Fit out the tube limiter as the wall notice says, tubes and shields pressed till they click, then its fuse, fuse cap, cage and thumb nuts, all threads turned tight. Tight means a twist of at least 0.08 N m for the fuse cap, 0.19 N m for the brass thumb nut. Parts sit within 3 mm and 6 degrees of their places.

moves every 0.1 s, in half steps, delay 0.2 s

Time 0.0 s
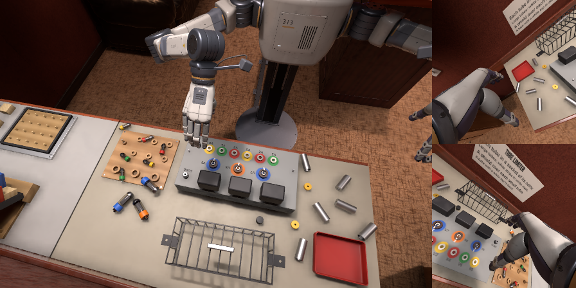C562 R485637339500600500478500403096t515488623i521606624m504606625r487607622l472604602e445629419 L616623321500600500522500598096t515512623i521394624m504394625r487393622l472396602e682621379

hold
B505500500
B518500500
B534500500
B546500500
B548500500
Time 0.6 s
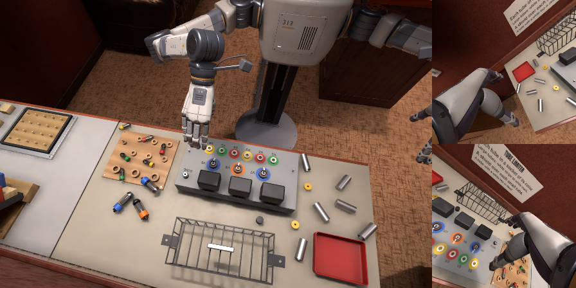C562 R484636334500600499478499403096t515488623i521606624m504606625r487607622l472604602e443629413 L615622316500600499522501598096t515512623i521394624m504394625r487393622l472396602e681621372

B540500499
B525500499
hold
hold
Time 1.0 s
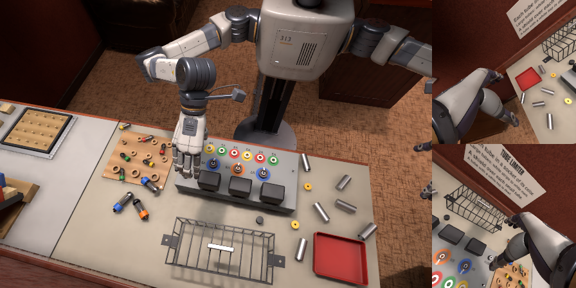C562 R479638315500600501478501403096t515488623i521606624m504606625r487607622l472604602e440629397 L610624296500600501522499597096t515512623i521394624m504394625r487393622l472396602e677621356

hold
hold
hold
hold
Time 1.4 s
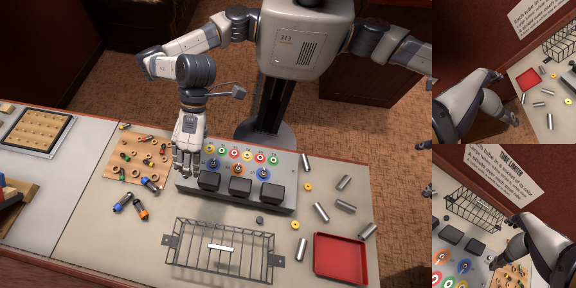C562 R480636318500600500478500403096t515488623i521606624m504606625r487607622l472604602e440629397 L611623299500600500522500597096t515512623i521394624m504394625r487393622l472396602e677621356

hold
hold
hold
hold
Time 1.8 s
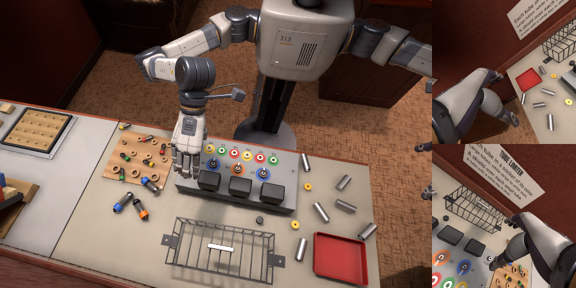C562 R480637317500600500478500403096t515488623i521606624m504606625r487607622l472604602e440629397 L611623298500600500522500597096t515512623i521394624m504394625r487393622l472396602e677621356

hold
Lm500501500
Li498500500m500515500r500508501l500501501
Li496500500m500547485r500538496l502520507
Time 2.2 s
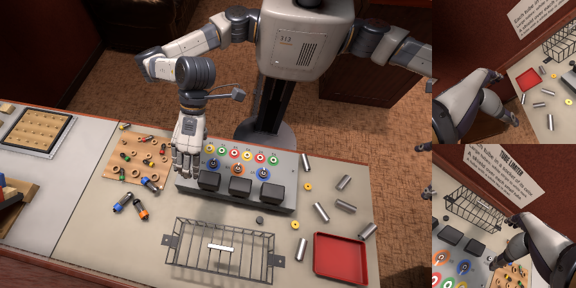C562 R480637317500600500478500403096t515488623i521606624m504606625r487607622l472604602e440629397 L611623298500600500522500597096t515512623i521394624m504394625r487393622l472396602e677621356

Li495500500m501554465r502562471l505552498
Lm502539454r502551451l507561471
Li498500500m502516466r503523453l505538452
Ll502511465
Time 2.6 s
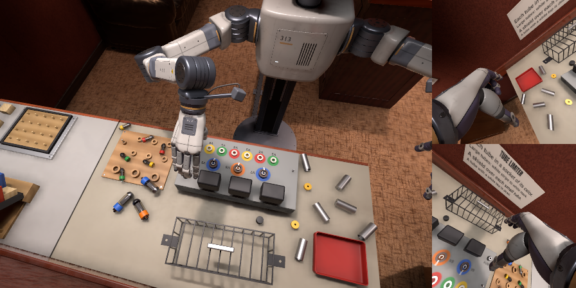C562 R480637317500600500478500403096t515488623i521606624m504606625r487607622l472604602e440629397 L611623298500600500522500597073t515512623i516396624m505452591r489456592l477450598e677621356

Ll500499484
Lr500500498
Rm500499500 Lr500500499
Ri498500500m500485500r500492501l500499501 Ll500500499
